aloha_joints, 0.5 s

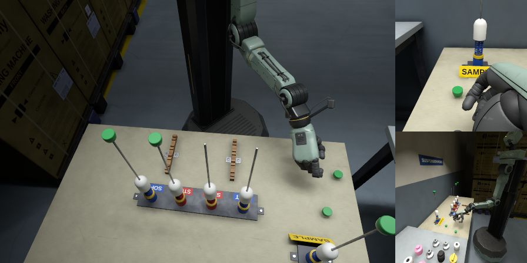R joints 15 -1 94 -5 -43 57, 630 -115 86, 49 32 -81, 54 -84 0, 21, tips 22 28 129, 23 84 130, 8 53 90, -13 49 80. Torso joints 698. Base. Camera 712 -630 888, -48 28 -83, 60 79 -8
[0.255, -0.025, 1.637, -0.091, -0.752, 0.998, 0.18, 0.022, 0.028, 0.129, 0.023, 0.084, 0.130, 0.008, 0.053, 0.090, -0.013, 0.049, 0.080, 0.698, 0.000, 0.000, 0.000]

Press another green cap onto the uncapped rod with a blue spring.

[0.147, 0.062, 1.401, -0.188, -0.610, 1.131, 0.18, 0.023, 0.028, 0.129, 0.023, 0.084, 0.130, 0.008, 0.053, 0.089, -0.013, 0.049, 0.080, 0.698, 0.000, 0.000, 0.001]
